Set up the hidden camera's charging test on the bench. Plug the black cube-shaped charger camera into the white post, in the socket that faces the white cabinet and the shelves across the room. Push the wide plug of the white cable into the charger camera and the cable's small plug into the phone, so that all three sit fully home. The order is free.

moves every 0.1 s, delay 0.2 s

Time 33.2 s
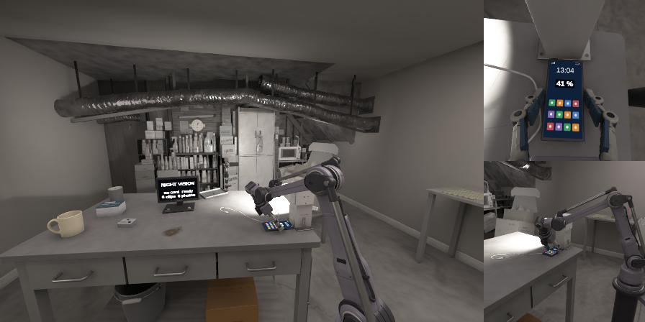C510 R542611436556582511519500402071

hold
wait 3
R500500500499500500517
hold
hold
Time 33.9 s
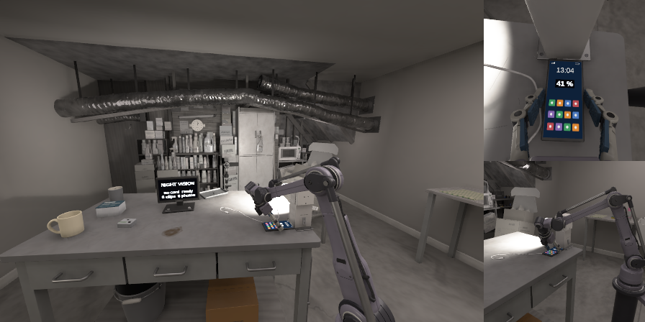C510 R542611436556582511518501402071

R500500500
hold
hold
hold
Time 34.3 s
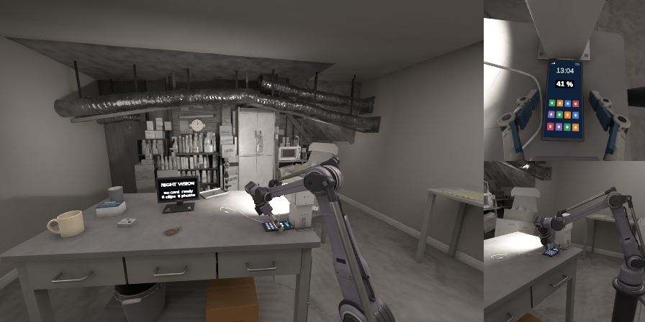C510 R542611436556582510518500402088

hold
R497488500
R492477500500497500500
R483478506499486500500
R475485513497474500500
